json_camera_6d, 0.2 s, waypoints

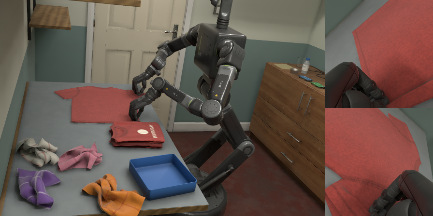R -148 -86 2076, -13 91 40, -97 -3 -25, 0, tips 15 36 123, 21 46 124, 5 46 124, -12 47 122, -27 49 109. L -136 54 1757, -13 91 40, 97 3 26, 0, tips 14 -45 124, 22 -49 125, 4 -52 126, -12 -47 122, -28 -49 109. Base. Camera 784, 13 -91 -40
{"right": {"position": [-0.148, -0.086, 2.076], "rotation": [0.218, 0.419, -0.881, -0.967, -0.032, -0.254], "gripper": 0.000, "thumb": [0.015, 0.036, 0.123], "index": [0.021, 0.046, 0.124], "middle": [0.005, 0.046, 0.124], "ring": [-0.012, 0.047, 0.122], "little": [-0.027, 0.049, 0.109]}, "left": {"position": [-0.136, 0.054, 1.757], "rotation": [-0.223, -0.418, 0.881, 0.966, 0.027, 0.258], "gripper": 0.000, "thumb": [0.014, -0.045, 0.124], "index": [0.022, -0.049, 0.125], "middle": [0.004, -0.052, 0.126], "ring": [-0.012, -0.047, 0.122], "little": [-0.028, -0.049, 0.109]}, "base": [0.000, 0.000, 0.000]}

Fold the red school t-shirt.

{"right": {"position": [-0.148, -0.084, 2.077], "rotation": [0.230, 0.418, -0.879, -0.964, -0.029, -0.266], "gripper": 0.000, "thumb": [0.020, 0.070, 0.105], "index": [0.018, 0.026, 0.114], "middle": [0.005, 0.037, 0.119], "ring": [-0.012, 0.047, 0.122], "little": [-0.028, 0.050, 0.109]}, "left": {"position": [-0.136, 0.058, 1.757], "rotation": [-0.231, -0.419, 0.878, 0.964, 0.023, 0.264], "gripper": 0.000, "thumb": [0.021, -0.082, 0.101], "index": [0.018, -0.027, 0.114], "middle": [0.005, -0.038, 0.119], "ring": [-0.012, -0.047, 0.122], "little": [-0.028, -0.049, 0.109]}, "base": [-0.001, -0.001, 0.000]}
